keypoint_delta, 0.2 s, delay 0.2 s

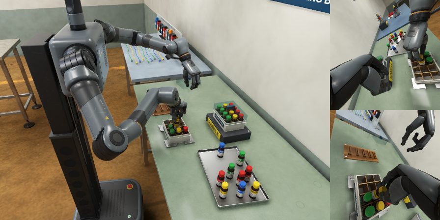R 54 667 932, 1 100 3, 51 -3 86, 15, tips 16 30 123, 25 62 124, 6 62 125, -14 42 56. L 132 564 1082, 0 100 -1, -66 1 75, 21, tips 17 -29 123, 25 -66 124, 6 -65 125, -13 -40 66. Base. Camera 797, 0 56 83, 100 1 0

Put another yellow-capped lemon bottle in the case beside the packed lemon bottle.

R502538500507500513491501488t501514496i500494498m500490496r500500500 L500500500498500504504500497t500500500i500500500m500500500r500500499
